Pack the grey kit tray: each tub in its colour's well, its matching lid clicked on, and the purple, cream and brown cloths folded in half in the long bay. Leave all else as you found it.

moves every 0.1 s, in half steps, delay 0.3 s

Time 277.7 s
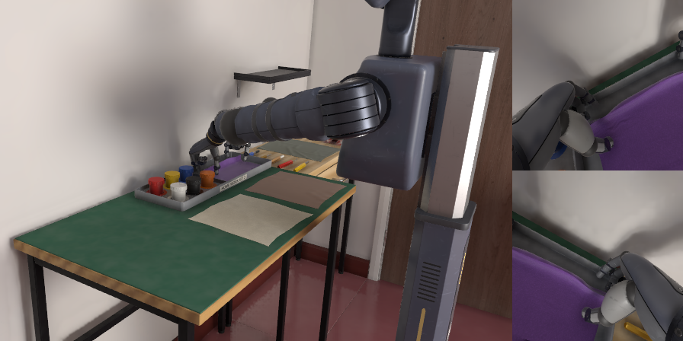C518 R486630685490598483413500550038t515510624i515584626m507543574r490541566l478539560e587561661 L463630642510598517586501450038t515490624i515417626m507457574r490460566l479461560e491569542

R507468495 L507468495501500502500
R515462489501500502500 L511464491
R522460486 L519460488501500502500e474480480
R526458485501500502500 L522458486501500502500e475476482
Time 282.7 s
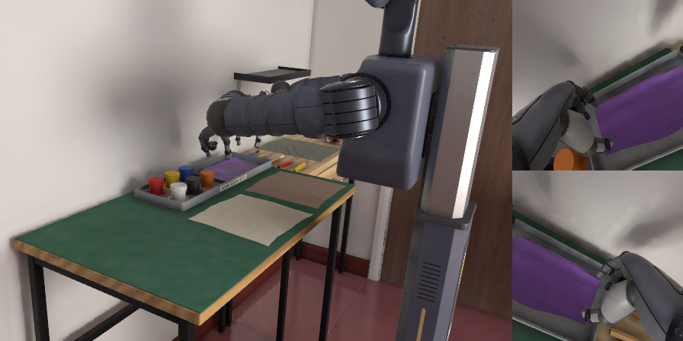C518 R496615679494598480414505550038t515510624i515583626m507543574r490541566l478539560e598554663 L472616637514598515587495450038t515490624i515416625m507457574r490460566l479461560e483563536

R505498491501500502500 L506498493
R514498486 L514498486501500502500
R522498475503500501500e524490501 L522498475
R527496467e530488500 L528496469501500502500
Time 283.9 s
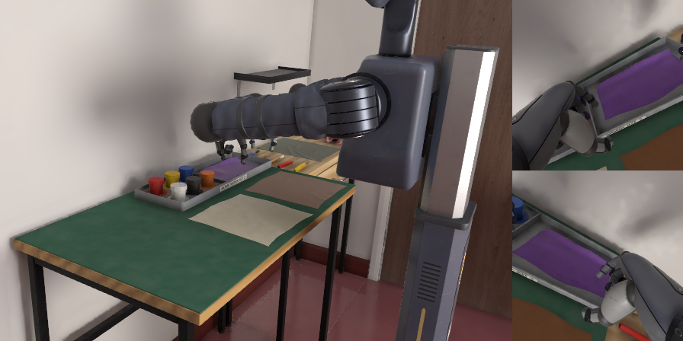C518 R512613660491598483414501551038t515510624i515583626m507543574r490541566l478539560e617551661 L488613618510598517587500450038t515490624i515416625m507457574r490460566l479461560e473564521

R491516412497502499500 L490518413499502498500
R492518412 L490516415500504500500e479504420
R493516412500502500500 L492516414e482496421
R493516412 L490516415497502499500
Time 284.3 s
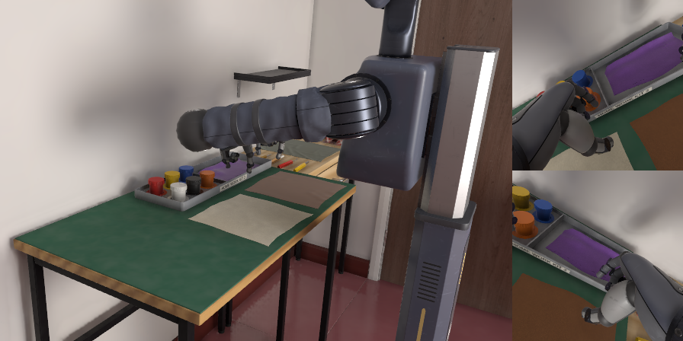C518 R514615644490598483414500551038t515510624i515583626m507543574r490541566l478539560e617552661 L490615602510598518586500450038t515490624i515416625m507457574r490460566l479461560e468566509

R493516412499502498500 L488518414497502499500
R491516412e429530497 L488518414
R491516412e425532492 L490516415499502498500
R494516414500502500500e422538485 L492516414
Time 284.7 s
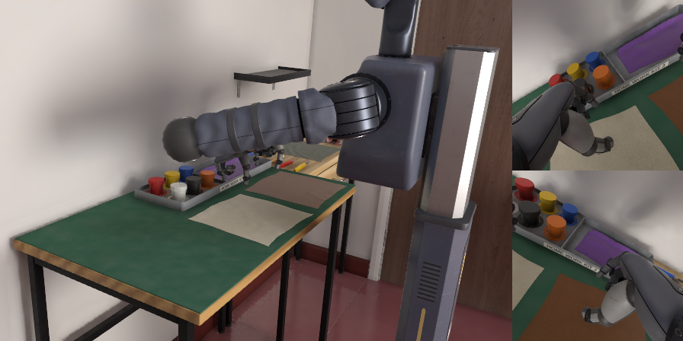C518 R512619625489598483415500552038t515510624i515583626m507543574r490541566l478539560e607558662 L488619584510598517585500448038t515490624i515416625m507457574r490460566l479461560e464567491

R500518413 L497518415499502498500
R506518415 L502518417
R510518424499500498500 L510518424
R514518436 L514518436497500499500e518494440
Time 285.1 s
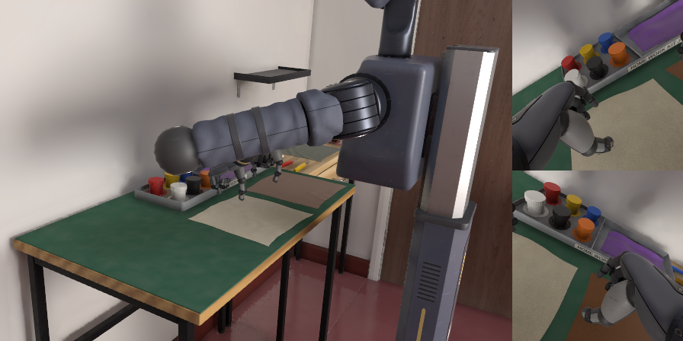C518 R511622605490598483416501553038t515510624i515583626m507543574r490541566l478539560e591565660 L485623565511598517585499447038t515490624i515416625m507457574r490460566l479461560e465567471

R513520449499500498500 L514520451e515496453
R510520461 L509520464e514500462
R506522478 L506522478e510506478
R502520490 L503520492e504506494
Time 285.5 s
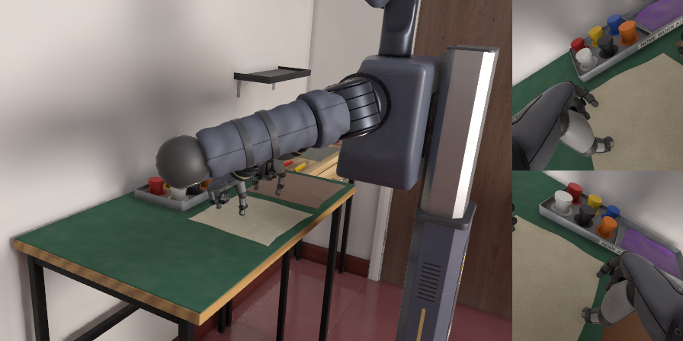C518 R513626589491598482416502554038t515510624i515583626m507543574r490541566l478539560e578575655 L487627548512598516584498446038t515490624i515416625m507457574r490460566l479461560e469566454

R502512499 L500512500
R501504502 L500504500
hold
hold
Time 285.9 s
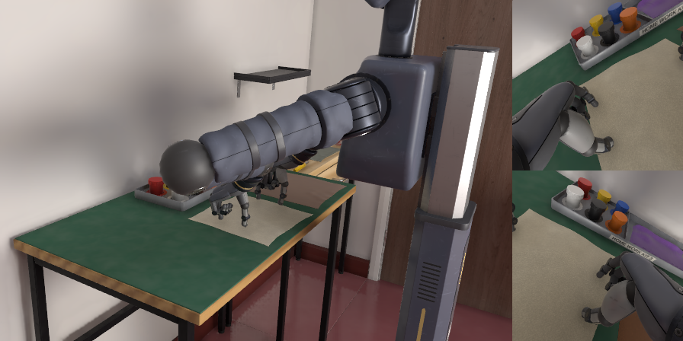C518 R514631583491598482416502554038t515510624i515583626m507543574r490541566l478539560e574579652 L489631543512598516584498446038t515490624i515416625m507457574r490460566l479461560e471567449

R500502500 L500502500
R500506500e494494502 L500506500
R500510500e484480504 L500510500
R498510501e476470506 L500510500
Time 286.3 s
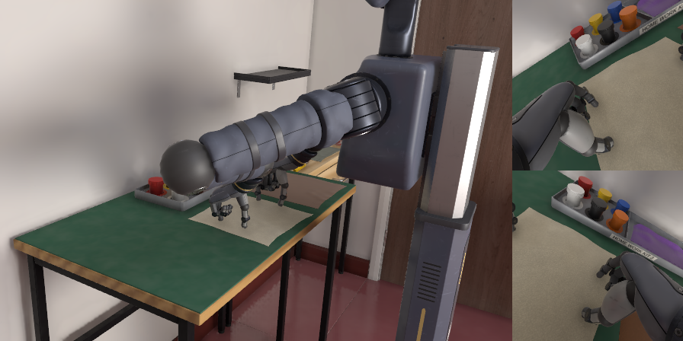C518 R514631583491598482416502554038t515510624i515583626m507543574r490541566l478539560e575579652 L489631543512598515584498446038t515490624i515416625m507457574r490460566l479461560e471567449

R499508498e477474503 L500508500
R500506500e481478501 L500506500
Re490486502 Li500500501
hold
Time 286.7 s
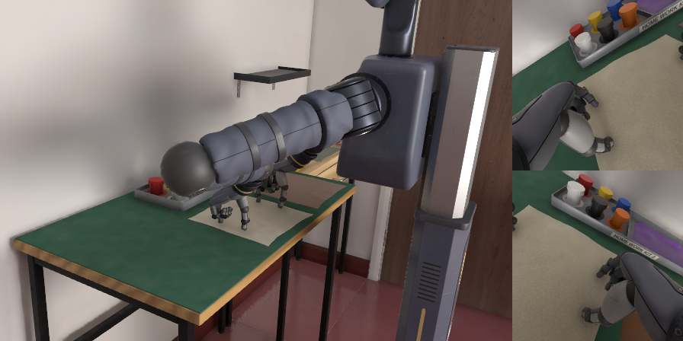C518 R514633583491598482416502554038t515510624i515583626m507543574r490541566l478539560e572576652 L489633543512598515584498446038t515490624i515416625m507457574r490460566l479461560e472568449

hold
hold
R501504497500500500500e485484500 L500506500500500500500
Re471466499
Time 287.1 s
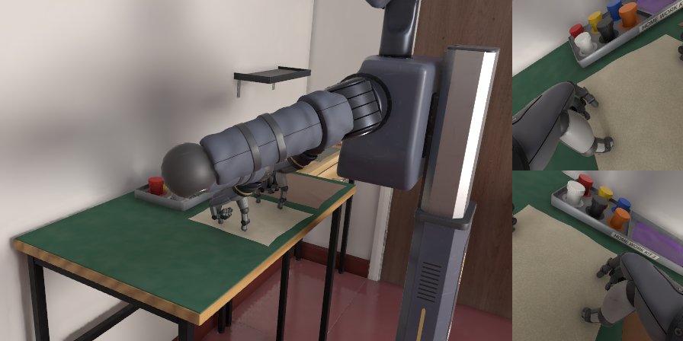C518 R514634583490598482416501554038t515510624i515583626m507543574r490541566l478539560e569573653 L488633543512598516584499446038t515490624i515417626m507457574r490460566l479461560e472568449

R500504500 L500506500500500500500
Ri501499499
hold
hold
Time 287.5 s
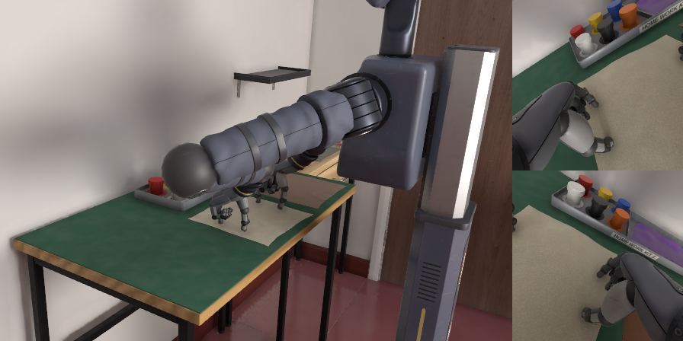C518 R514634583489598483416500554038t515510624i515584626m507543574r490541566l478539560e566569653 L488634543511598516584500446038t515490624i515417626m507457574r490460566l479461560e472568449

R500502500500500500500t500504500i500495500 Lt500496500i500504500
Ri500494501 Lt500495500
hold
Rt500504500i500495500 Lt500495500i500504500
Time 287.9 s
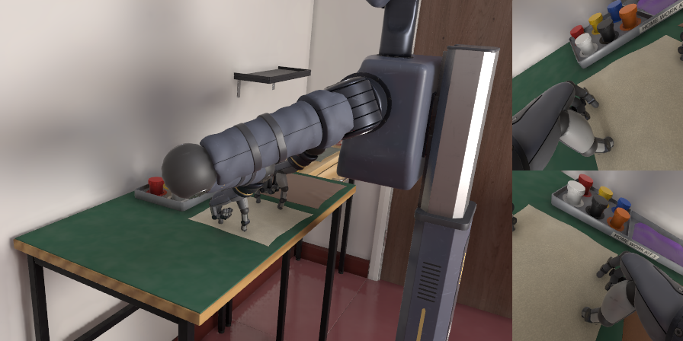C518 R514634583490598483416501554038t515510624i516583625m507543574r490541566l478539560e566568653 L488634543510598517584500446038t515490624i515417626m507457574r490460566l479461560e472568449

Rt500504500
Ri500495500 Li500504500
Rt500504500i500495500 Lt500495500i501505500
Rt500505500 Lt501484498i502516498m500500498r500500498l500499498
Rt500504500i500495500 Lt502473495i503527495m500500497r500500497l501500497
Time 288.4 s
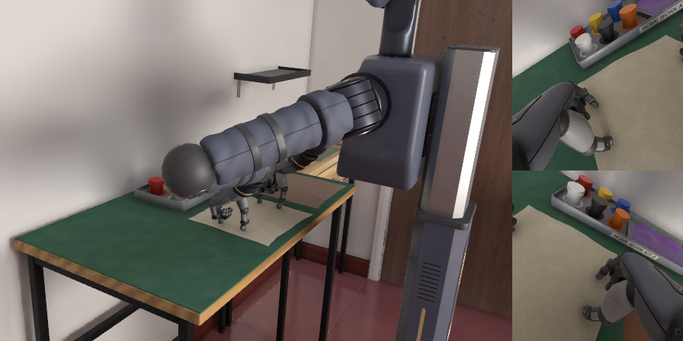C518 R514634583489598483416500554031t515514624i515578625m507543574r490541566l478539560e566568653 L488634543510598517584500446035t515487624i515418626m507457574r490460566l479461560e472568449

Rt500505500 Lt502470493i503529493m500500497l501499497
Ri500495500 Lt501475493i502521494m500500497r500500497l501499497
Rt500505500i500494500 Lt500485495i501513496m500500497r500500497
R502504499t499505500 Lt500486496i501512496m500500497r500500497l500500498
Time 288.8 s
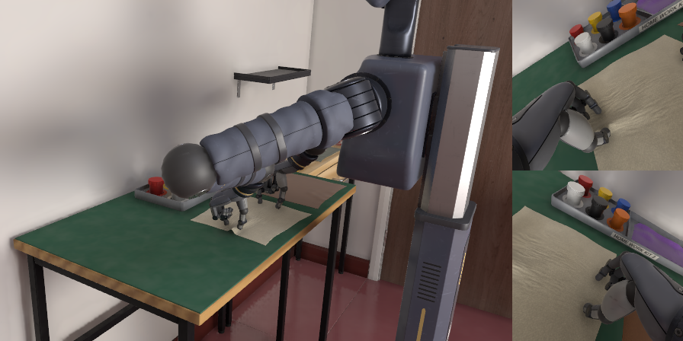C518 R514634583489598483416500554026t516518625i515576626m507543574r490541566l478539560e566568653 L489634543511598516584499446000t517464621i518444621m507457571r490460564l479461557e472569449

Rt499505500i500493500 Lt501484495i502513495m500500497r500500497l500500498
Rt499505499i500497499 Lt502483494i503515494m500500497l500500498
Rt500506499 L500502500t501482493i503517493m500500497r500499497l500499498
Ri500498499 Li503518492m500500497l500499498
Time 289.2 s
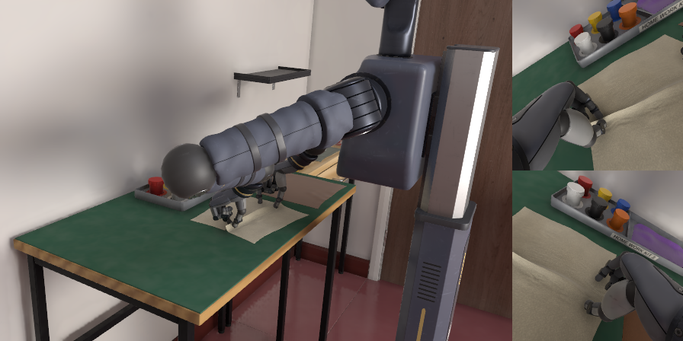C518 R514634583489598483416500554021t515523625i515575626m507543574r490541566l478539560e566568653 L488634543511598516584500446000t516460621i517446622m507456568r490460560l479460554e472569449

Rt500503500i500499500 Lt500481492i501519491m500499498
Rt500502500 Lr500499499l500499499
Rt500502500i500499500 Li504520491m500499499
Rt500503500i500499500 Lr500499499
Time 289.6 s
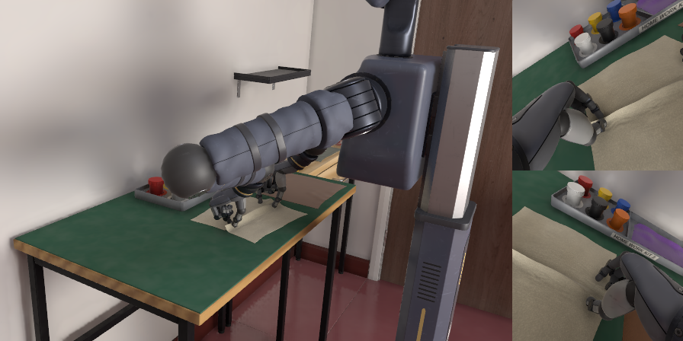C518 R514634583489598483416500554016t515528624i515575625m507543574r490541566l478539560e566568653 L489634543511598516584500446000t516460622i516445623m507456564r490459557l478459552e472569449

Lt502480491r500499499
Rt500503500 Li504520491r500498499
hold
Rt499503500
Lt502479491
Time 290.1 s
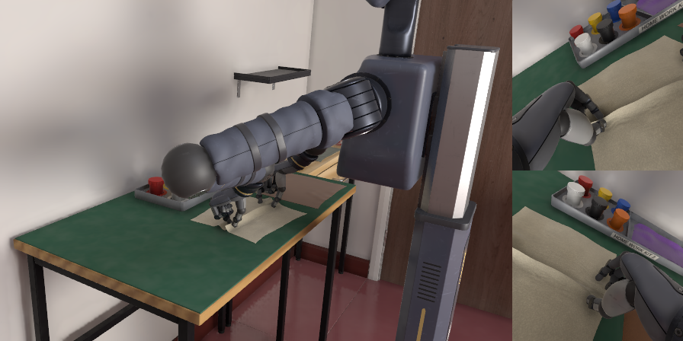C518 R514634583489598483416500554013t515531624i515576626m507543574r490541566l478539560e566568653 L489634543511598516584500446000t516460622i517445623m507455563r490458556l478458551e472568449

Rt500503500
Rt500504500 Li504521490
hold
Rt500505500
Lt502478490
Rt499506500
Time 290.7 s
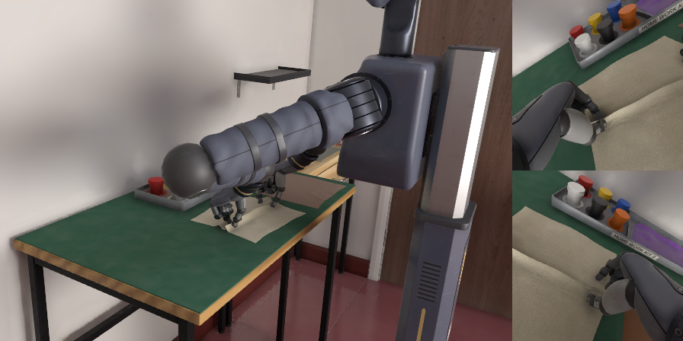C518 R514634583489598483416500554010t515534625i515577626m507543574r490541566l478539560e566568653 L489634543511598517584500446000t516460622i517445623m507455563r490457556l478458551e472568449

Rt500507497i501493499r500500499
Rt501519493i502481496m500500498r500500497l501501498
Rt503528487i504472492m500500497
Rt503523489i503476492m500500497r500500497l501501497
Rt502515493i502485495m500500497r500500497
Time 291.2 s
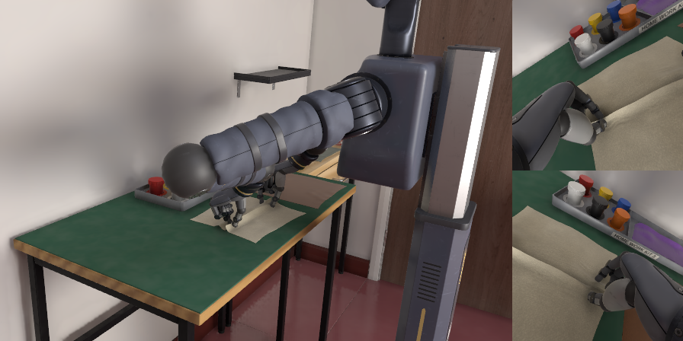C518 R514634583490598483416501554002t516540624i516571625m507543574r490541566l478539560e566568653 L489634543511598517584500446000t516460622i517445623m507455563r490457556l478458551e472568449

Rt502517492i502483494m500500497r500500497l500500498
Rt502516492i502484494m500500497r500500497l500500498
Rt501513494i501487495m500500497r500500497l500500498
Rt501515493i501484495m500500497l500501498
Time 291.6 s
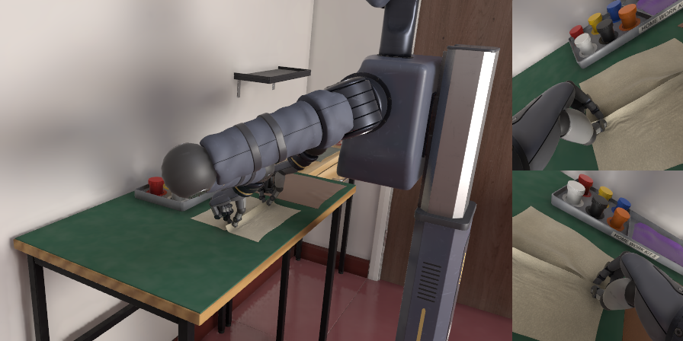C518 R514634583490598483416501554000t516548621i517563624m507543570r490541562l479540556e566568653 L489634543511598517584500446000t516460622i517445623m507455563r490457556l478458551e472568449

Rt501514494i501485495m500500497r500501497l500501498
Rt501506498i501493498m500500497l500501498
Rt501508497i501491498m500501498l500501498
Rt502511495i502488496r500501499
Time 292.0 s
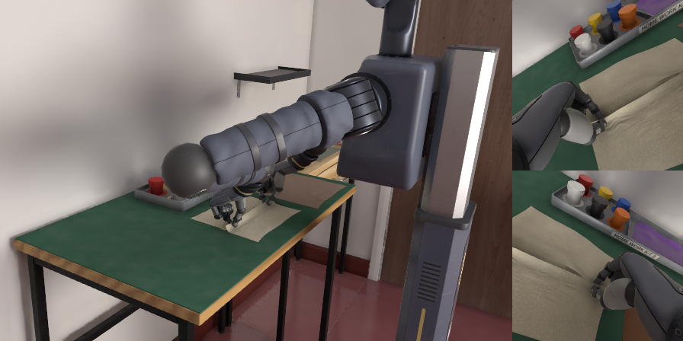C518 R514634583490598483416501554000t516549621i516563624m507543566r490541559l478541553e566568653 L489634543511598517584500446000t516460622i517445623m507455563r490457556l478458551e472568449

Rt502514494i502485495m500501499
Rt502517492i503482493r499501499
Rt502519490i503479492
Rt503520489i503478491
Rr500501500
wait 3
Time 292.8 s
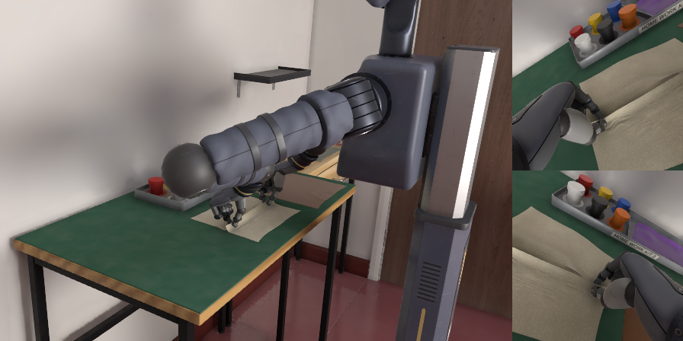C518 R514634583490598483416501554000t515549622i515563624m507545562r490543556l478542551e566568653 L489634543511598517584500446000t516460622i517445623m507455563r490457556l478458551e472568449

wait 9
R498500501 L499502498
R498496501 L499498498
R500490500 L499494498
R500486500t502514494i503485495 L500488500
R501482502t501506498i501493498r500500499 L498482501
R501480502500498500500 L498478501
R498480501i501492498 L498478501
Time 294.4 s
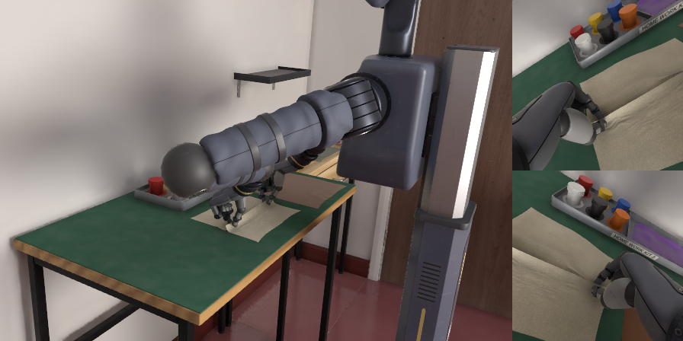C518 R514633583490598483416501554000t515549622i515563624m507545562r490543556l478542551e566568653 L489633543511598516584499446000t516460622i517445623m507455563r490457556l478458551e472568449

R498478501500498500500 L498480501500498500500
R498480501501498502500 L498482501
R499486503 L498484501501498502500
R499490503500498500500e496484502 L498488501
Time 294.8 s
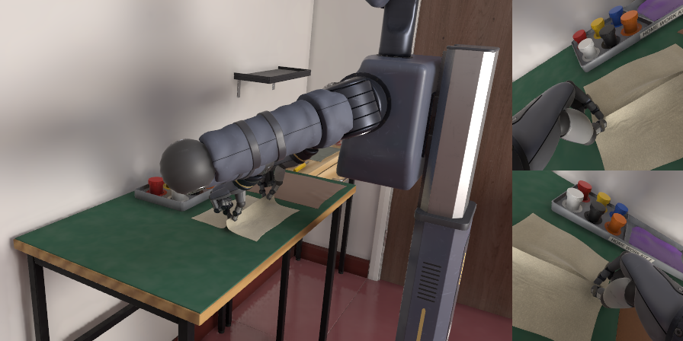C518 R514629583490598482415501553000t515549622i515564624m507545562r490543555l478542551e566565654 L488629543511598516584499447000t516460622i517445623m507455563r490457556l478458551e471566449

R498492501e496486502 L499492503
R500496500
hold
hold
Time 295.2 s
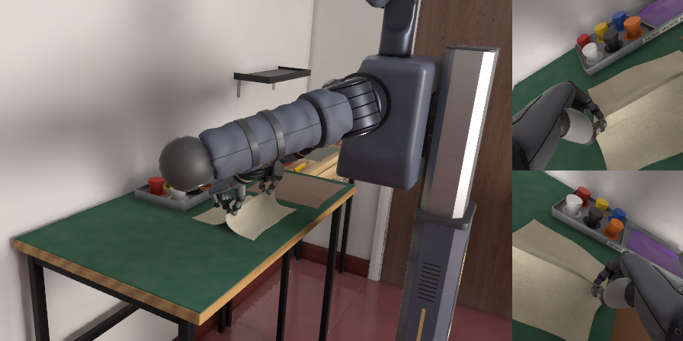C518 R514625584489598483415500552000t515549622i516564624m507545562r490543555l478542551e566563654 L488625543510598517585500448000t516460622i517445623m507455563r490457556l478458551e471565449

hold
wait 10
R496494502501500502500 L496494502500498500500
R493486505 L493486503
R488480507503500501500 L488480507503500501500
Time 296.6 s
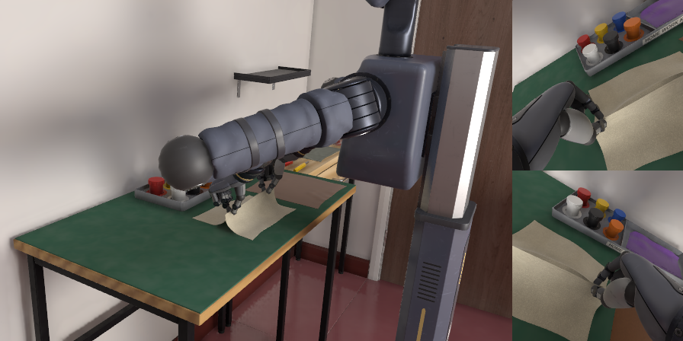C518 R514625584490598483414500552000t515549622i516564624m507545562r490543555l478542551e566562654 L488625544510598517585500448000t516460622i517445623m507455563r490457556l478458551e471565449

R482474510503498503500 L484474509503500503500
R479468513502498504500 L479468511502498506500
R476462515502498504500 L476462515502498506500e489474511
R473456518502498506500 L472454521502498506500e488472512
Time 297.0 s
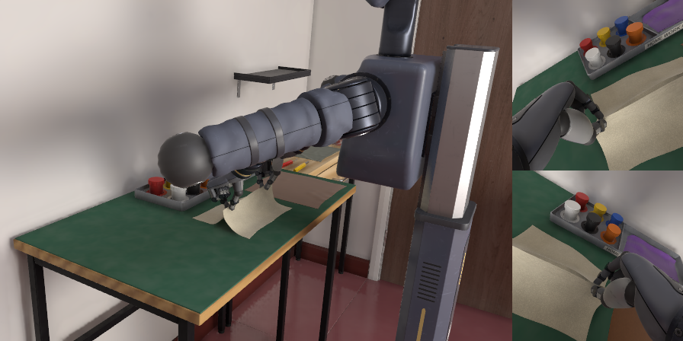C518 R512622585489598484414499552000t515549622i516564624m507545562r490543555l478542551e566560655 L486622545509598518586501448000t516460622i517445623m507455563r490457556l478458551e471564449

R468448522502498506500 L468448522502498506500e489474511
R466446523504500505500 L468446522
R469444524504500505500 L469446524504500505500
R470446526502500506500 L470446526504500505500
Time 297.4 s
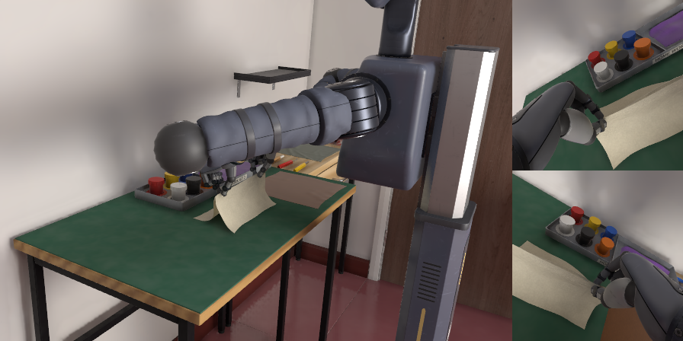C518 R506613589485598485414495550000t515549622i516564624m507545562r490543555l478542551e567554656 L480613548505598520586506450000t516460622i517445623m507455563r490457556l478458551e469559451

R473448529502500506500 L473448529502500506500
R481454538 L483454537502500506500
R494462548502500504500 L492460549e482482551
R509472557 L507472558e481484569
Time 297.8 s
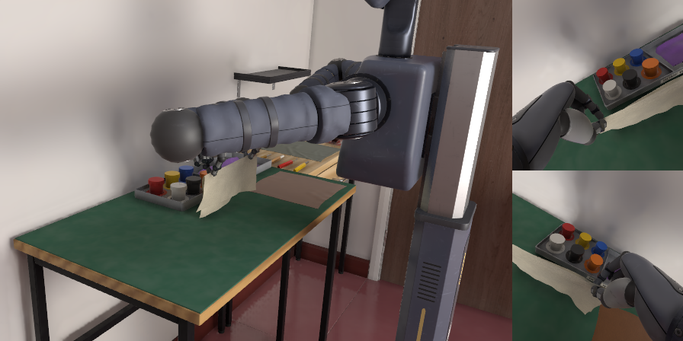C518 R499601594482597487414490550000t515549622i516564624m507545562r490543555l478542551e569547658 L473601554502598522586510450000t516460622i517445624m507455563r490457556l478458551e467554453

R520484563 L520484563501500502500e482492575
R524490563 L526492563
R526492561 L526492561
R526494561 L526492561
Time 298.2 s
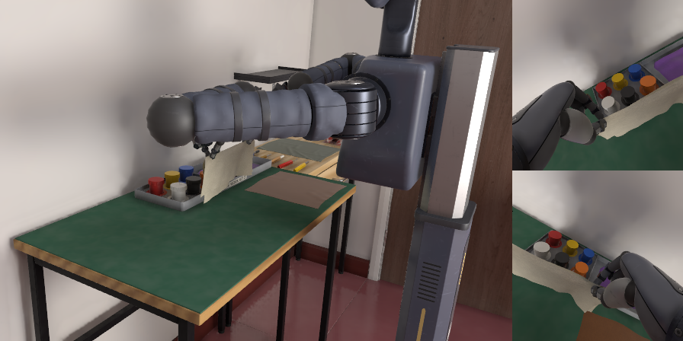C518 R498593605480597488414488550000t515549622i516564624m507545562r490543555l478542551e578542661 L472593565500597523586512450000t516460622i517445624m507455563r490457556l478458551e463550464

R526494563 L526494561
R526492563 L528494562e500494574
R526492563e569496495 L526492563e504488572
R526494561 L524492562
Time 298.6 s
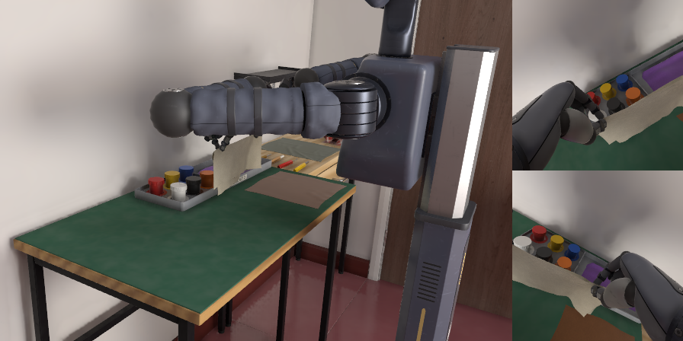C518 R504592619480597488414488550000t515549622i516564624m507545562r490543555l478542551e596542663 L478592578500597523586512450000t516460622i517445624m507455563r490457556l478458551e461550481

R524492562 L524494562
R522496562 L524496562
R519496566 L520494563
R517498567 L516496565
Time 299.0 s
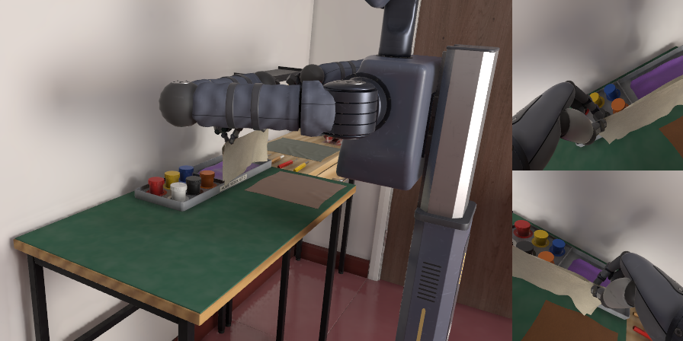C518 R509590632480597488414488550000t515549622i516564624m507545562r490543555l478542551e611541662 L483590592500597523586512450000t516460622i517445624m507455563r490457556l478458551e462549497

R514498566 L514498566e524496562
R510498565 L510500565e523492555
R503500564 L503500564
R492502558 L491504556
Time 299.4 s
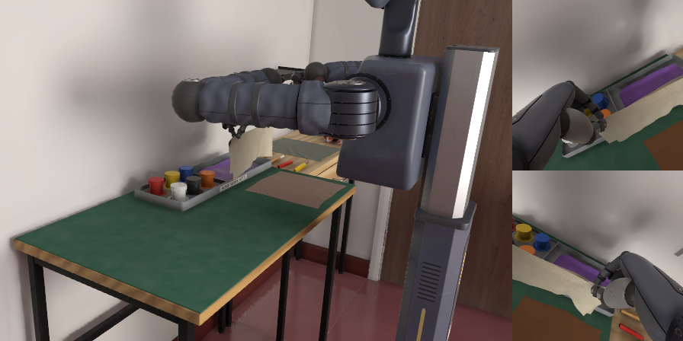C518 R513590647480597488414488550000t515549622i516564624m507545562r490543555l478542551e622543660 L488590606500597523586512450000t516460622i517445624m507455563r490457556l478458551e466549512

R483504548t501508497i501490497 L483506548
R478506535 L478506535
R479506526t501507498i501492498 L479504526
R484504518 L484504518
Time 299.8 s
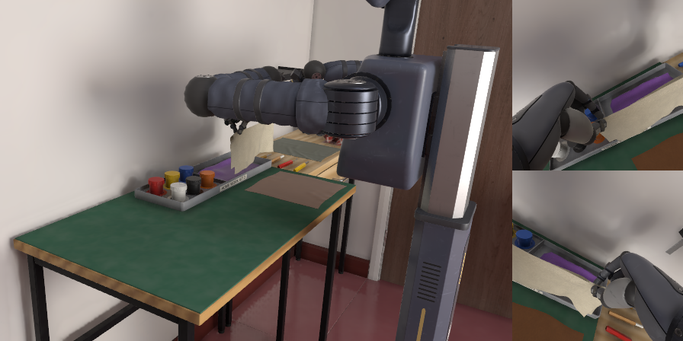C518 R513590660480597488414488550000t515549622i515564624m507545562r490543555l478542551e625543659 L487590620500597523586512450000t516460622i517445624m507455563r490457556l478458551e471549523

R488502514t501507497 L488502512
Ri502490497 L493500505
R498500501t501507497
L500500500
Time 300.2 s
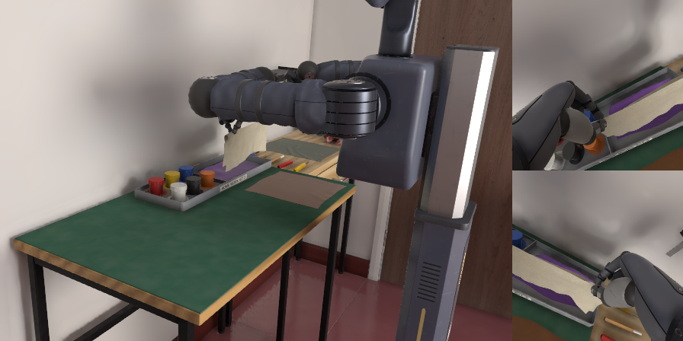C518 R509591666480597488414488550000t515550623i515564625m507545562r490543555l478542551e621543660 L483591625500597523586512450000t516460622i517445624m507455563r490457556l478458551e473550526

hold
hold
hold
hold
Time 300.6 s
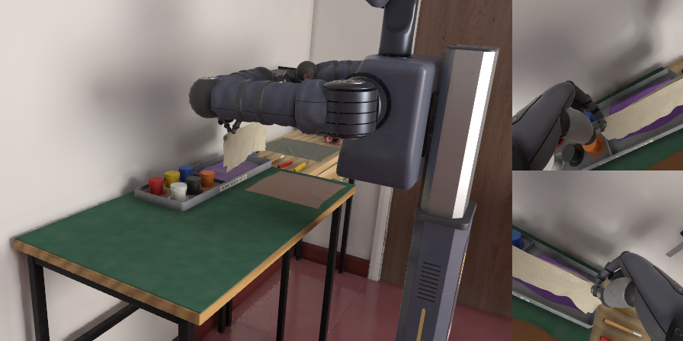C518 R509591666480597488414488550000t515549622i516564625m507545562r490543555l478542551e620543661 L483591626500597523586512450000t516460622i517445624m507455563r490457556l478458551e474550527

hold
hold
hold
hold
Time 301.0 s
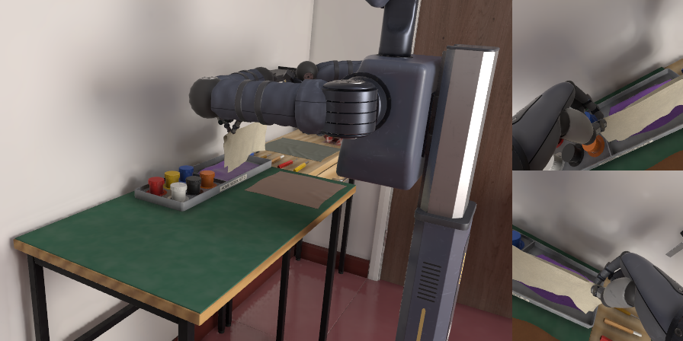C518 R509591666480597488414488550000t515549622i516564625m507545562r490543555l478542551e620543661 L483591626500597523586512450000t516460622i517445624m507455563r490457556l478458551e474550527

hold
hold
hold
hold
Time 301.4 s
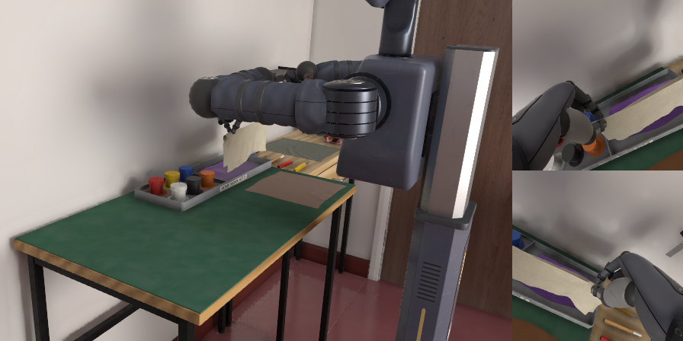C518 R509591666480597488414488550000t515549622i516564625m507545562r490543555l478542551e620543661 L483591626500597523586512450000t516460622i517445624m507455563r490457556l478458551e474550527

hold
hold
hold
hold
